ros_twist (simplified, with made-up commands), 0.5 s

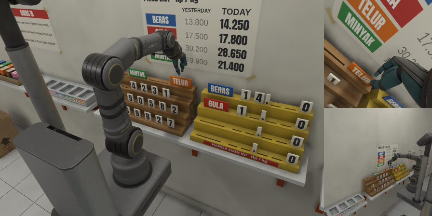R 471 -1 1123, 6 -1 -100, 100 -6 6, 6, tips 13 26 105, 13 52 105, 5 37 62. Base. Camera -345 -439 1585, 68 46 -57, 51 -86 -9

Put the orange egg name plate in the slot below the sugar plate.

twist: {linear: {x: 0.033, y: 0.016, z: -0.048}, angular: {x: 0.01, y: 0.00, z: -0.01}}
gripper: {position: 0.006}
thumb: {thumb_x: 0.000, thumb_y: 0.000, thumb_z: 0.000}
index: {index_x: 0.000, index_y: 0.000, index_z: 0.000}
middle: {middle_x: 0.000, middle_y: 0.000, middle_z: 0.000}
cmd_vel: {linear: {x: 0.000, y: 0.000}, angular: {z: 0.000}}
